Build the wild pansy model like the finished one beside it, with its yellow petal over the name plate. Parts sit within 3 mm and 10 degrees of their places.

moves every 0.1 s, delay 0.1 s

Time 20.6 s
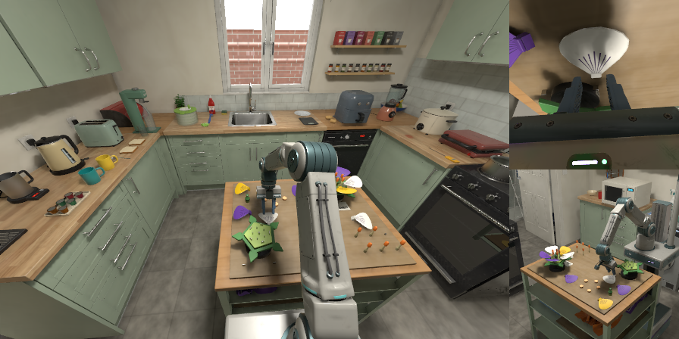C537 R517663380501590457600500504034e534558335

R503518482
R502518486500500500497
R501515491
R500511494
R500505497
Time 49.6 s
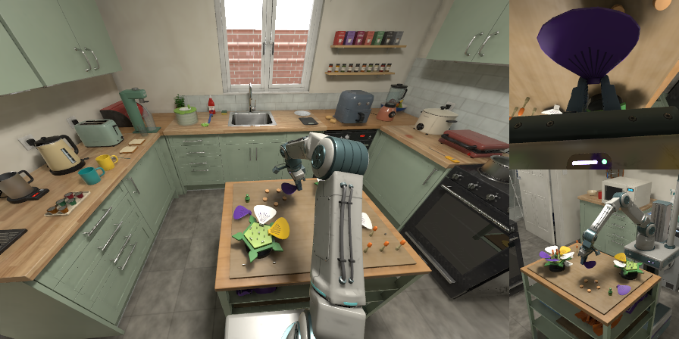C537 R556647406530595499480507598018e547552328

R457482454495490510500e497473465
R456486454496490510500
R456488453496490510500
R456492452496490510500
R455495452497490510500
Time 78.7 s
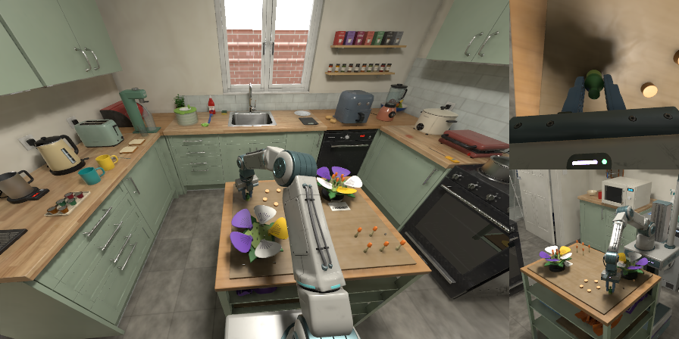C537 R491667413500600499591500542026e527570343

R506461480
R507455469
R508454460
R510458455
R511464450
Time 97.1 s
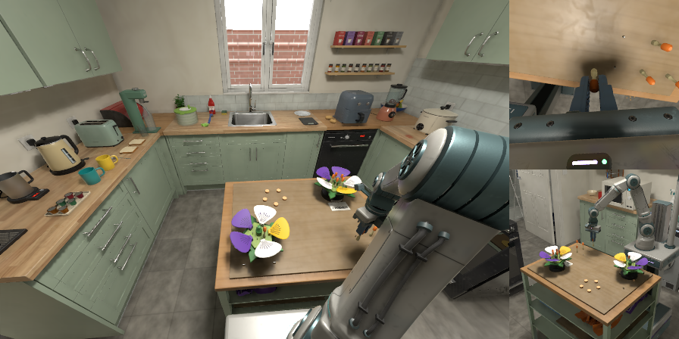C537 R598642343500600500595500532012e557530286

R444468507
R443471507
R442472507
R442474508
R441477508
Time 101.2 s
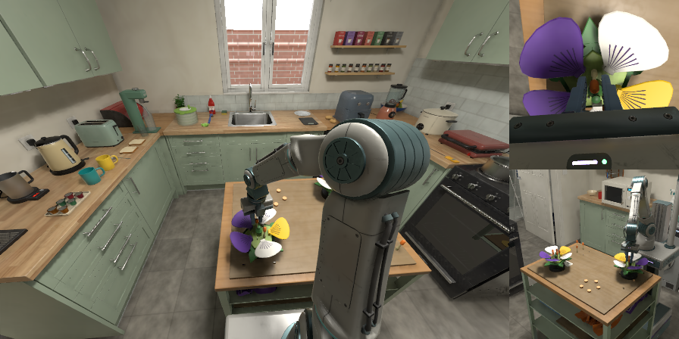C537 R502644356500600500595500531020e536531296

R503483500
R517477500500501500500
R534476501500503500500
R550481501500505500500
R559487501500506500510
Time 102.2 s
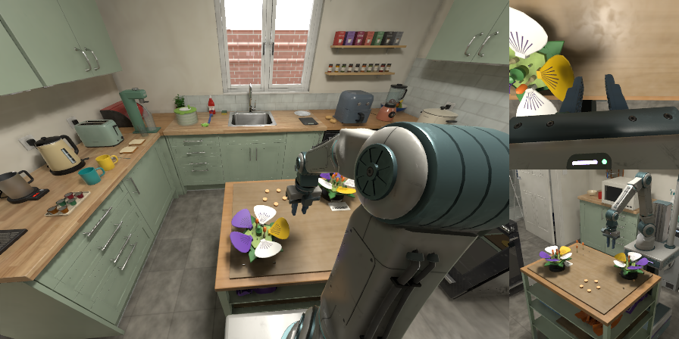C537 R546633357500600500599500514030e541527282

R564508502500511500500
R563510501500510499500
R562511502500510499500e528509513
R562512502500511500500
R563513502500511500500
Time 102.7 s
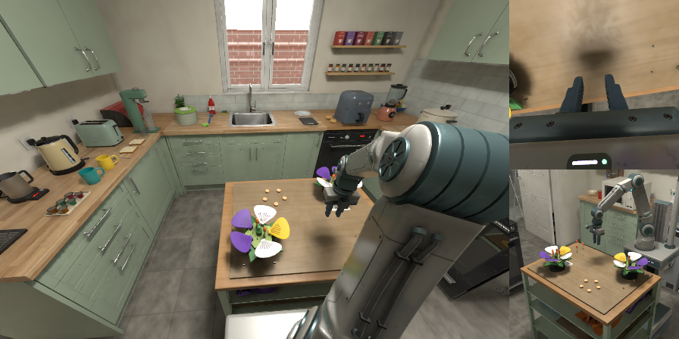C537 R580638357500600500600500494030e552530287

R562515501500510499500
R561516501500509499500
R560518502500508500500
R559519502500507500500
R551519502500506499500
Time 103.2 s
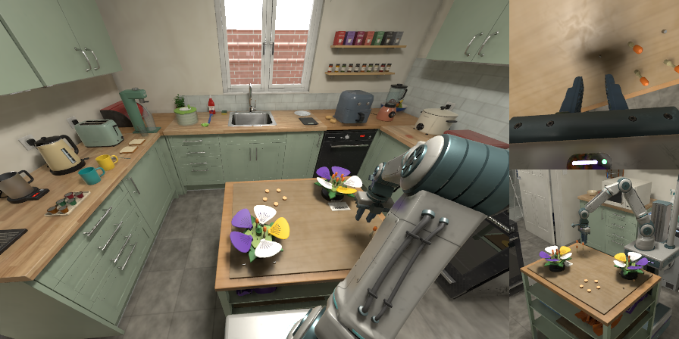C537 R613646358499600500597501477030e570538296

R541517501500505499500
R529513501
R519509500
R508504500501501499500
hold
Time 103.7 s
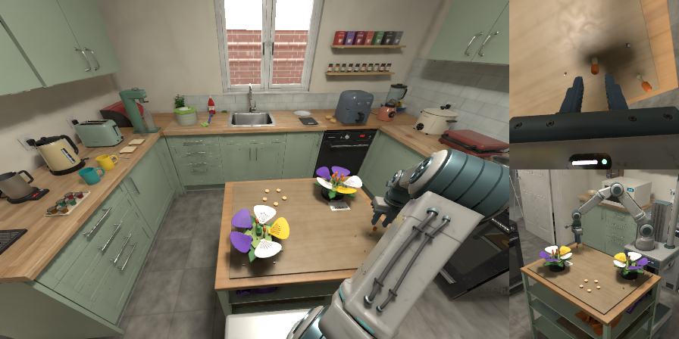C537 R631654358500600500596500471030e582547301

R499500500500500500500
R500500501
hold
R499501500
R499506500
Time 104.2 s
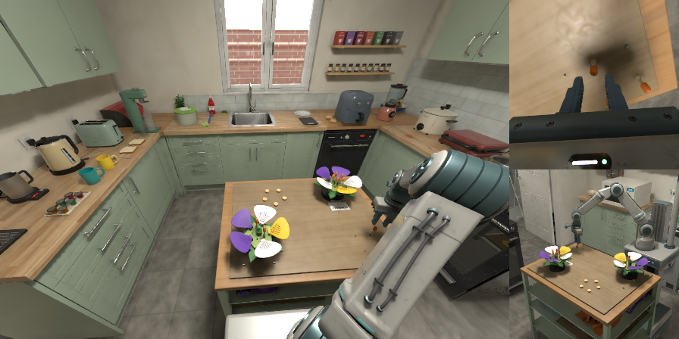C537 R631654358500600500596500471030e583547301

R500511500500500500497
R501517500
R500520500
R500517500500500500497
R500512500
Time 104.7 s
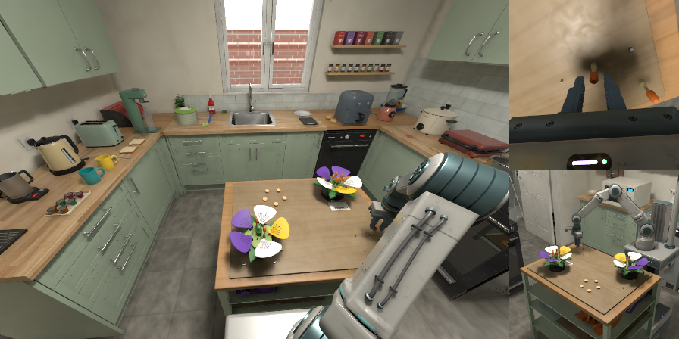C537 R631662358500600500596500471024e585550303

R500506500500500500497
hold
hold
R500500500500500500497
hold
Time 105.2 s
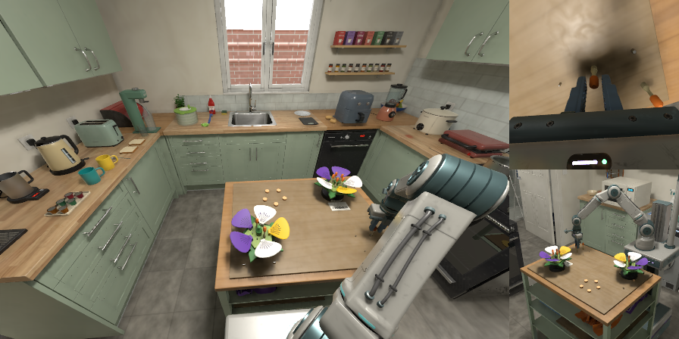C537 R631664358500600500596500471018e586551304

R500500500500500500497
hold
R500500500500500500497
hold
R500500500500500500497
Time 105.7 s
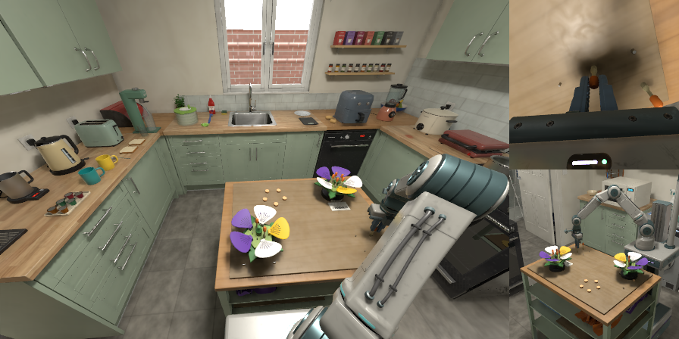C537 R631664358500600500596500471012e586552304

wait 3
R500493500
R498486499
R493479498
R484475496
R470472493e477477483
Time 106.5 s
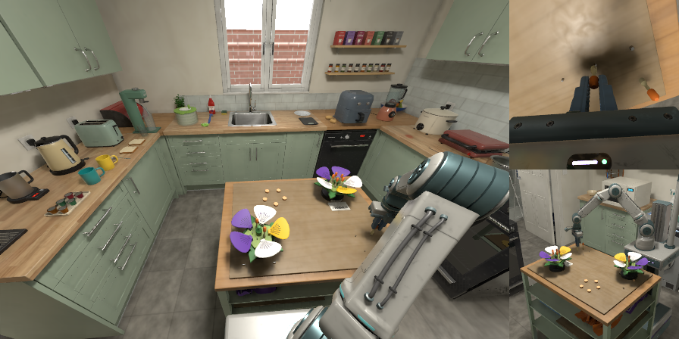C537 R630659357500600500596500471012e583549303

R458471490
R450473488
R445475488
R443477488
R443479487
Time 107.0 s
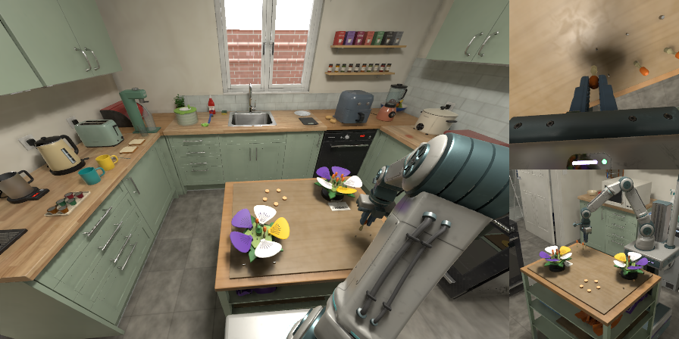C537 R607644353500600500596500471012e566535292

R442481487
R442483488
R442484488
R441484488
R440485488
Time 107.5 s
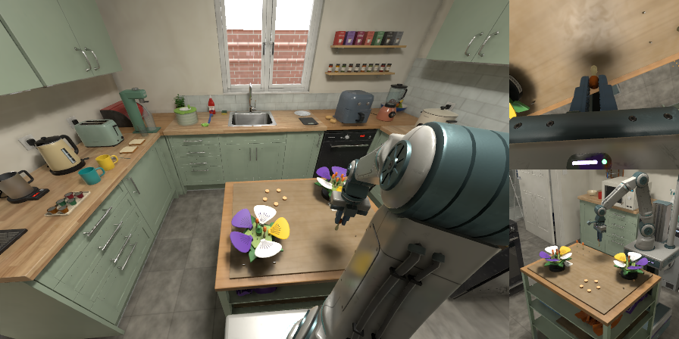C537 R576634346500600500596500470012e545527279

R440487489
R441489490
R440490490
R439491491
R439493491
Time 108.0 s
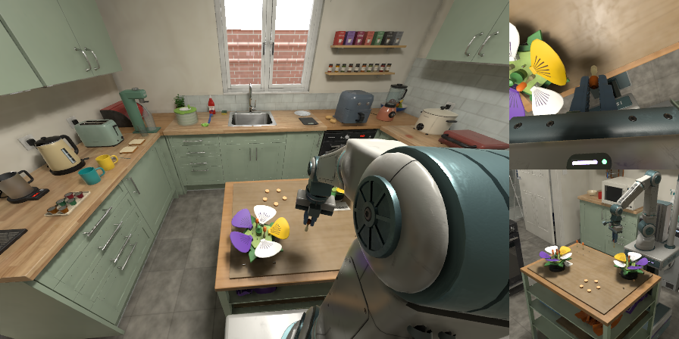C537 R544627341501600500596499471012e531525265

R439495493e488501489
R439499495
R441506500
R446514505
R465523511
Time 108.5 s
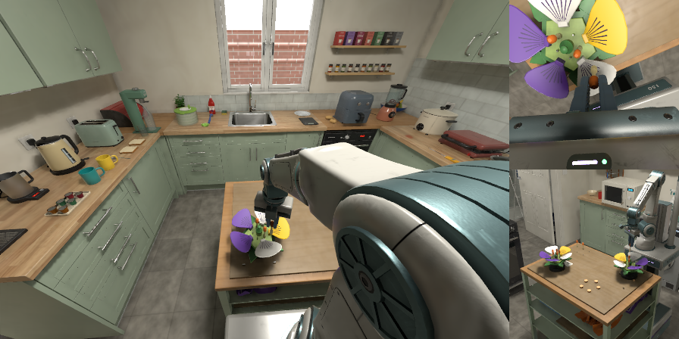C537 R512626338501600500596499470012e527525262

R483527516
R495523513
R500516506
R501508501
hold
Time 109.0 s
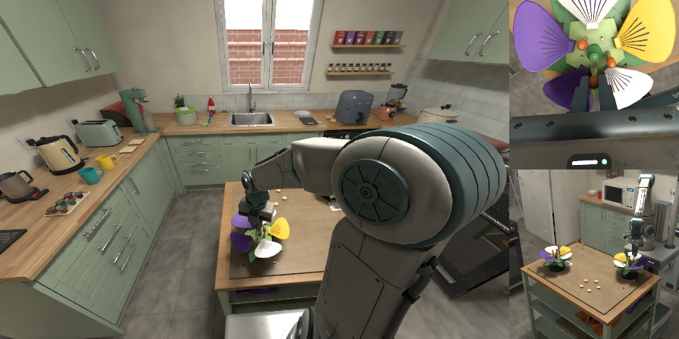C537 R502638343501600499596499471012e534526280

R500500501
hold
R500501500500500500497
R501503500
R502505499
R502505499
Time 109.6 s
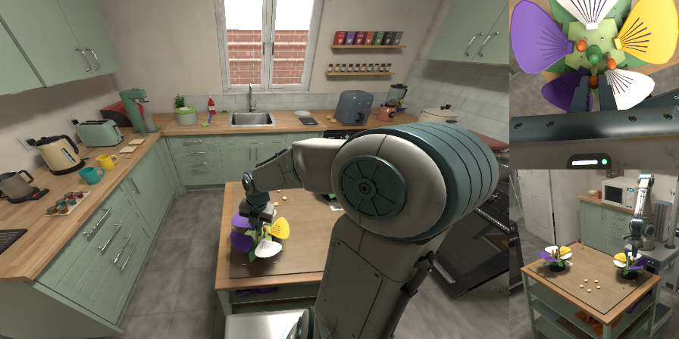C537 R502639343500600500596500470012e534526281

R501504499
R500504500
R500504500
R500503500
R500503500
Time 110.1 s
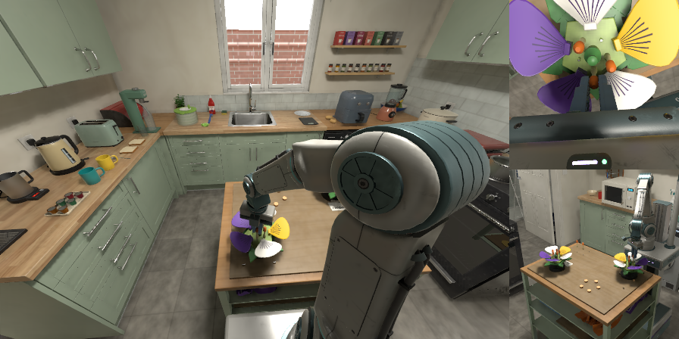C537 R503641343500600500596500470012e535527283

hold
hold
hold
R500504500500501500497
R500507500500501500497
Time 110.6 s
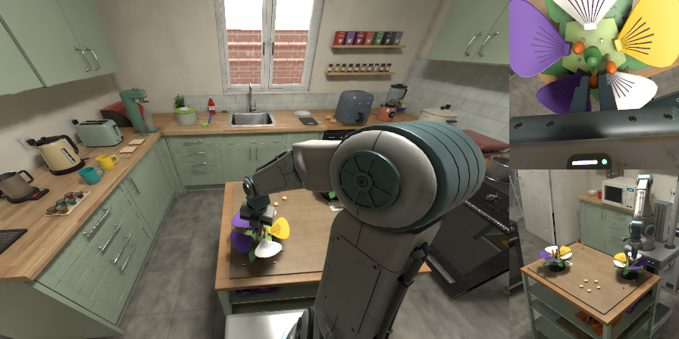C537 R503642343500600500596500470012e535527283

R500506500500500500497
R501503500500500500508
hold
R500502501
hold
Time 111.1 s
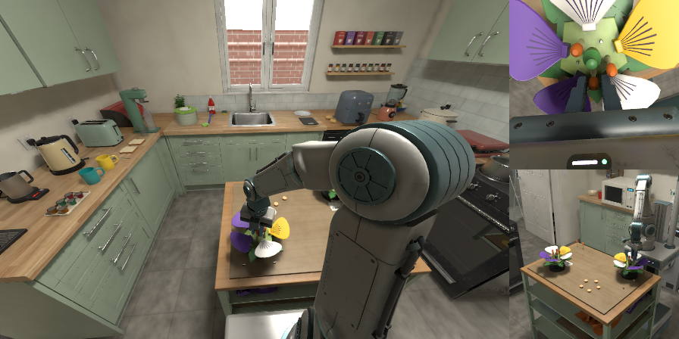C537 R503644343500600500595499470020e536527285

R500498500
R500491500
R503483500
R518477500500501500500
R536476499500503500500
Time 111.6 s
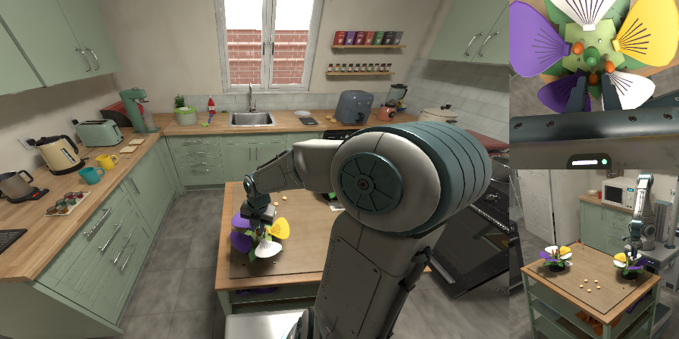C537 R504639343500600500595499470020e535527282

R551481500500505500500
R559488500500506500510
R564494501500508499500
R565498500500509499500
R565502500500510500500
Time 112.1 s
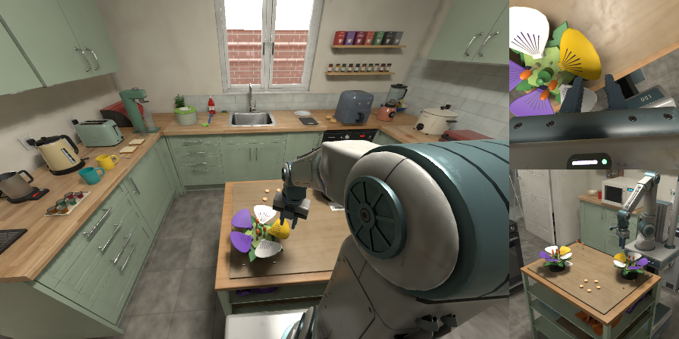C537 R533632343500600500591500459030e532525269

R565504500500510500500
R565506500500510499500
R564508500500511499500
R564510501500511499500
R564511501500511499500
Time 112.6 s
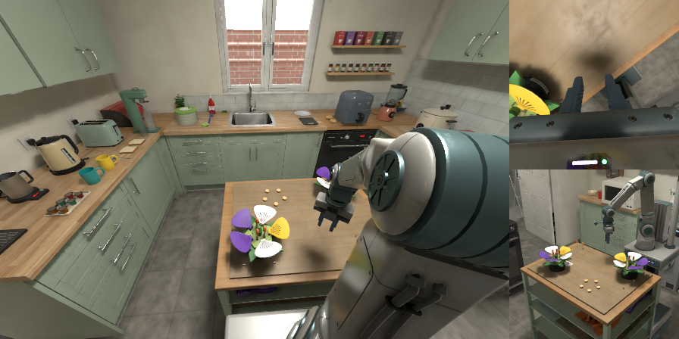C537 R568635342500600500582500442030e539526274

R564513500500511499500e535507518
R563514500500511500500e539510517
R563515501500510500500
R562516501500509499500
R561518501500508499500
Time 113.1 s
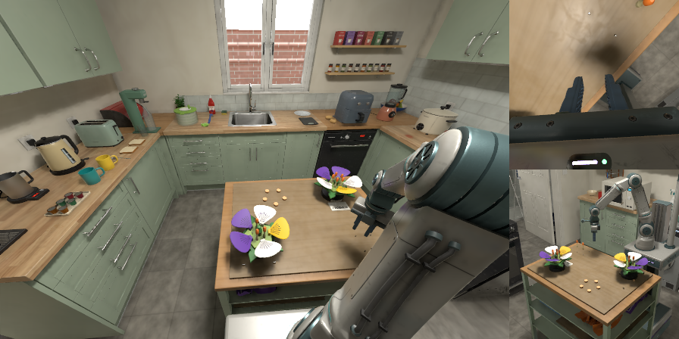C537 R602642342499600500569500428030e558530283

R559519500500507499500
R552519500501506499500
R543517501501505500500
R530513501500503500500
R519510500
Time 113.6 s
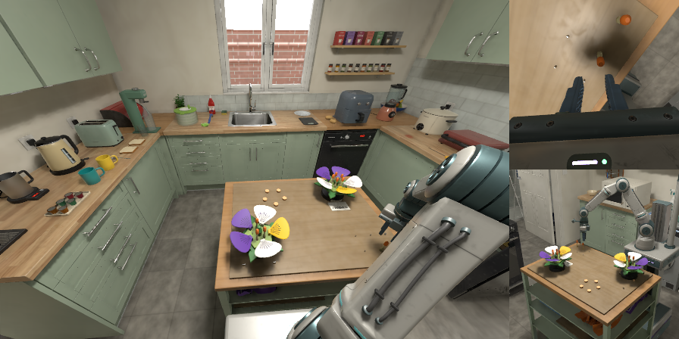C537 R629652341499600500560501420030e578540291

R508505500
hold
hold
hold
hold
R500505501
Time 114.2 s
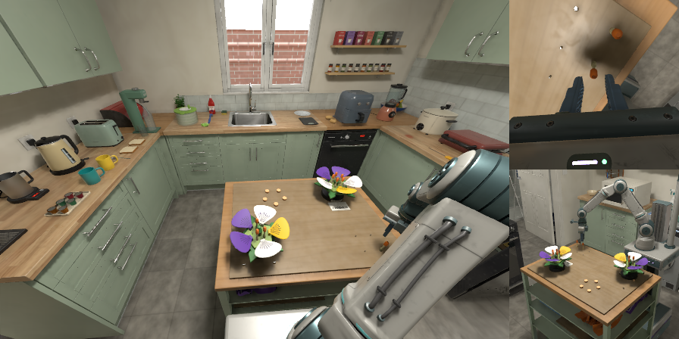C537 R633654341500600500560500420030e581543292

R500512501500500500497
R500518501e509506502
R500520500
R500517500501500500497
R500512500
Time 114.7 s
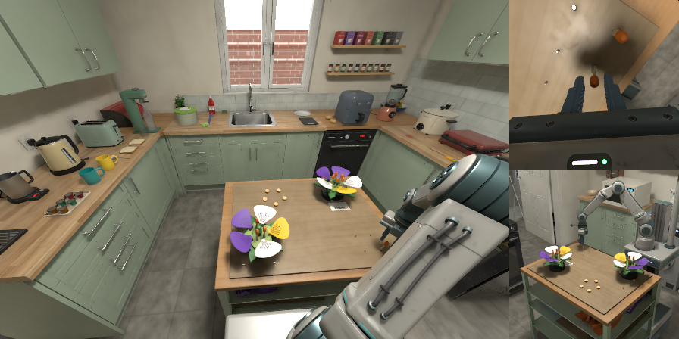C537 R633662342500600500560500420024e585545294

R500506500500500500497
hold
hold
R500499500500500499497
hold
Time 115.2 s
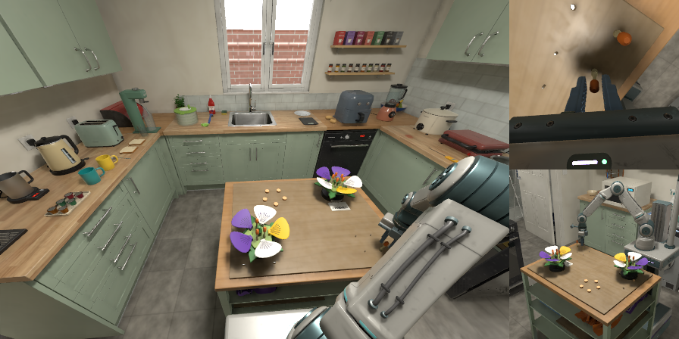C537 R633664342500600500560500420018e586547295

R499500500500500500497
hold
R500500500500500500497
hold
R500500500500500500497
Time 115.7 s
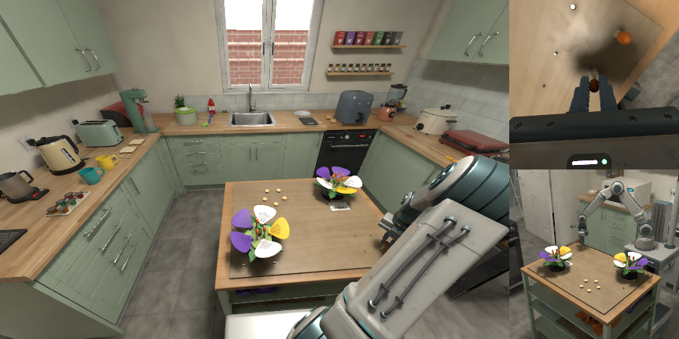C537 R633664342500600500560500420012e586547295

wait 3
R500493500
R498487500
R490481501
R480478502
R468474503
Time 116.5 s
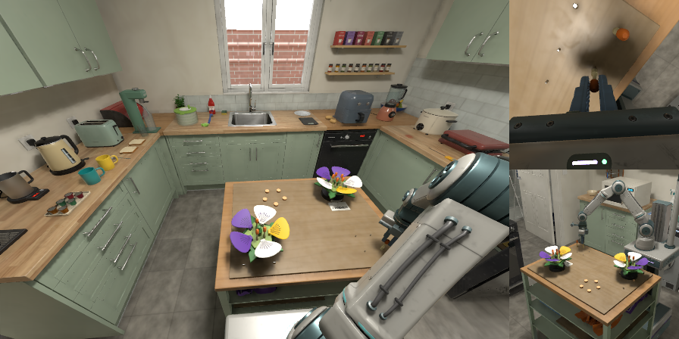C537 R631659342500600500560500420012e583544294

R457471503
R450471504
R446472505
R444475505
R444477504
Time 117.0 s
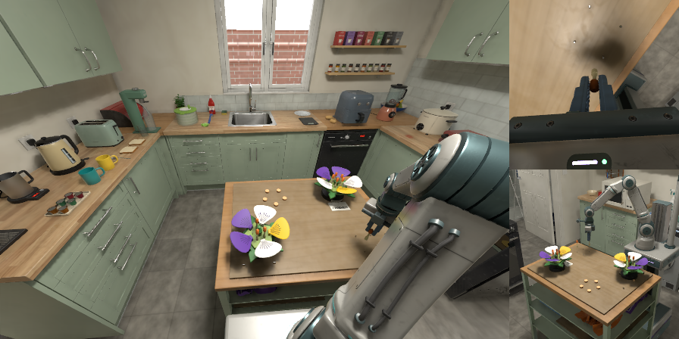C537 R608644344501600500560500420012e564533288

R443479505
R442480505
R442482505
R441484505
R441486506
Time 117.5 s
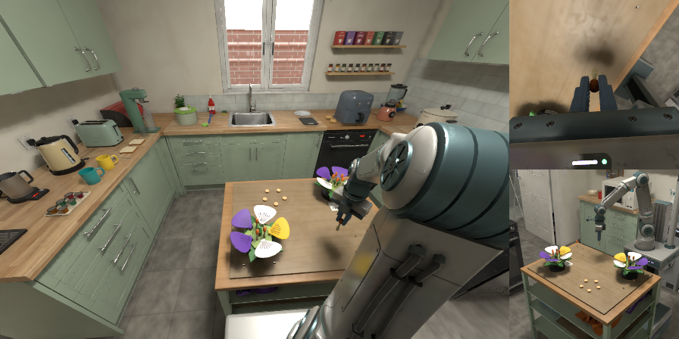C537 R577633347501600500560500420012e546527279

R440489505
R440491506
R440494506
R440498506
R440503505
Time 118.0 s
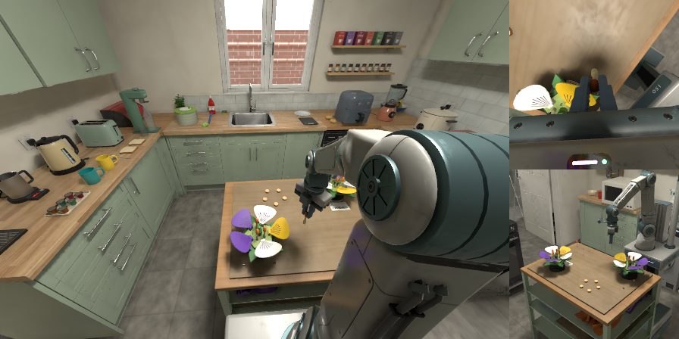C537 R545627350501600500560499420012e536525274

R441508505
R445513505501500501500
R455518505e505504523
R466519503
R481517502
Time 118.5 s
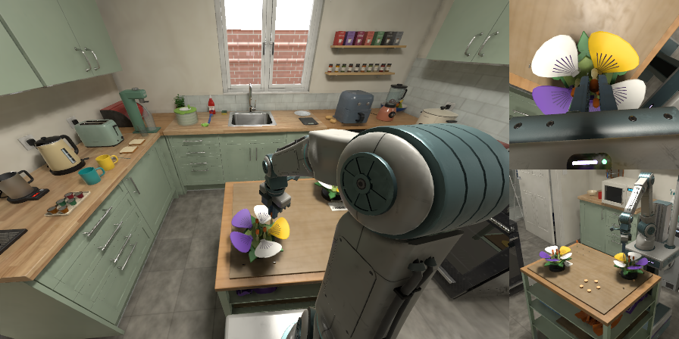C537 R515633353501600501560500420012e536527282

R491513501
R498507500
hold
hold
R500500500
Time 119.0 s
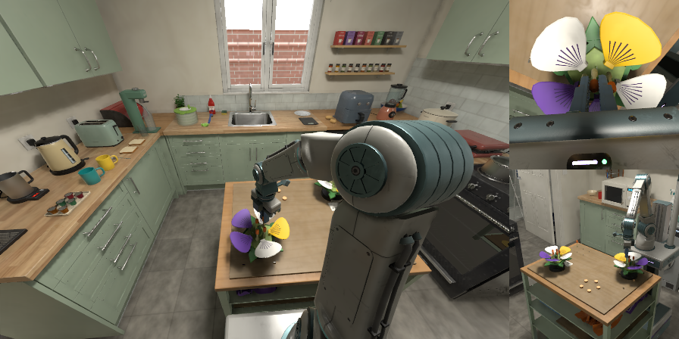C537 R510638354501600501560500420012e537528287

R500501500500500500497
R501503500
R502505499499500500500
R502505499
R501505500
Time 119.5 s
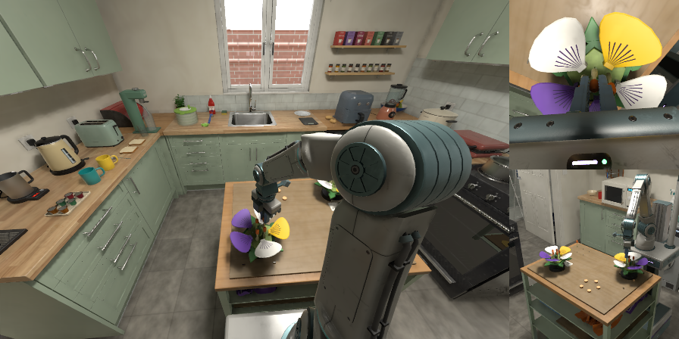C537 R510639354501600500559500420012e537528288

R500504500
R500504500
R500504500
R500503500
hold
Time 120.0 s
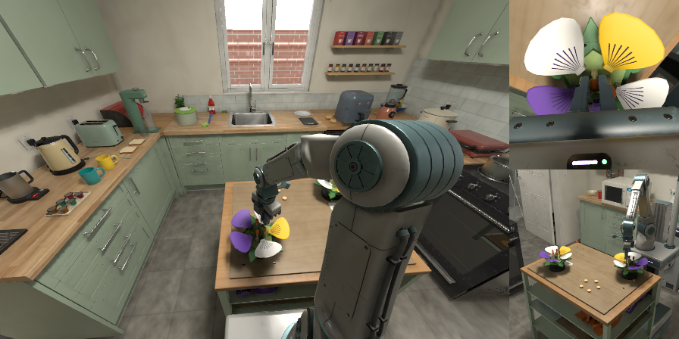C537 R511642354501600500560499420012e538529290

hold
R500504500500500500497
R500508500500500500497
R500507500500500500497
R500503500500500500510
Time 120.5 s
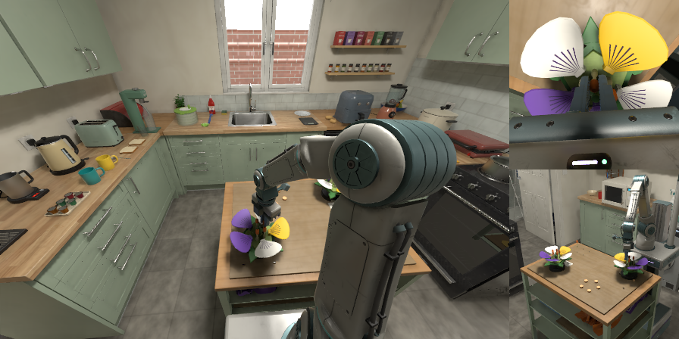C537 R510644354501600500559499420012e538529291

R500503500500500500508
R500500501
R500491500
R503483499
R517478498500501500500
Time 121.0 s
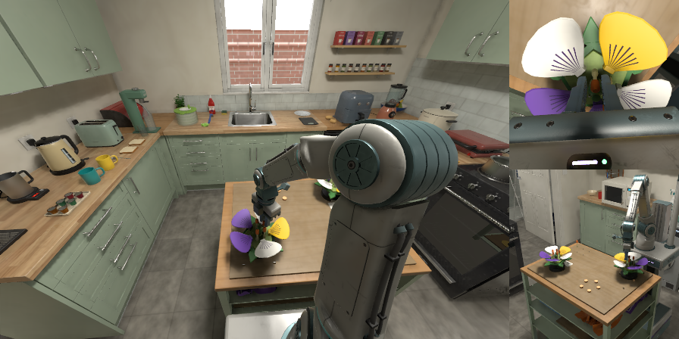C537 R511642354501600500560499420020e538529291

R533477498500503500500
R548481497500505500500
R558487496500506500510
R562493495500506500500
R562497495500507500500
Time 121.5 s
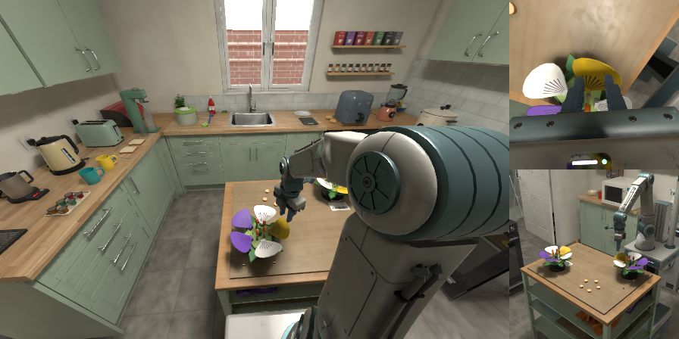C537 R533633352500600500553500415030e537526279

R562500496500508499500
R562502496500509499500
R563504496500510499500
R563506496500510500500
R562508496500510500500
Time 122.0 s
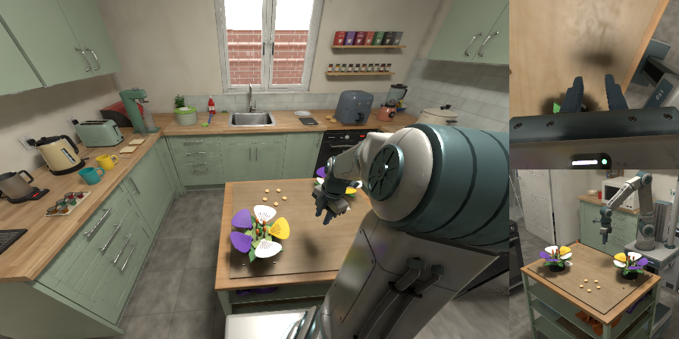C537 R566634349500600500539500408030e542526278

R562508496500510499500e527506511
R561509495500510499500
R561511495500510500500
R561512496500509500500
R561513496500509499500
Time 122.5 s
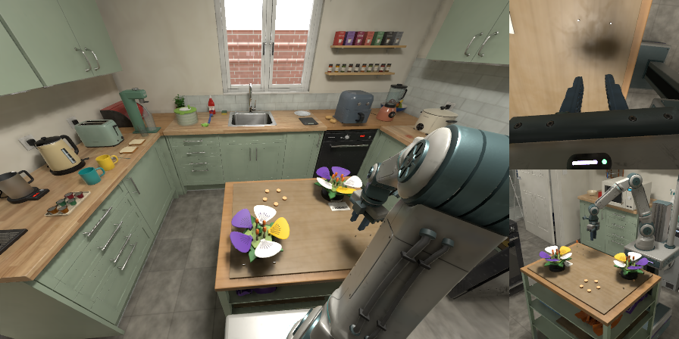C537 R600639346499600500521500402030e557530285

R561514496500509499500
R560515496500508500500
R559517496500507500500e538521510
R557518496500506499500e538523508
R550518496500505499500
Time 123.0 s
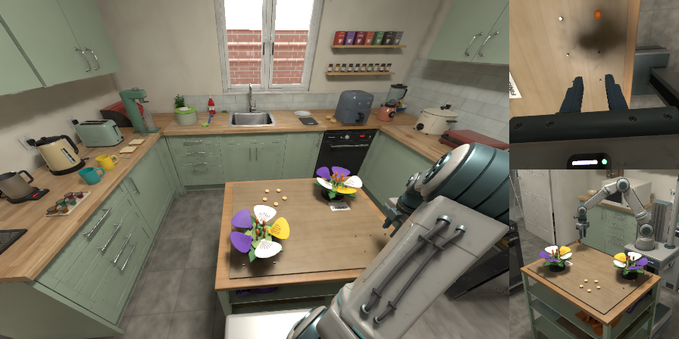C537 R632647343499600500506500400030e576540292

R540516497501504499500
R528512499501503499500
R518508499
R508504500
R502501500500500500500
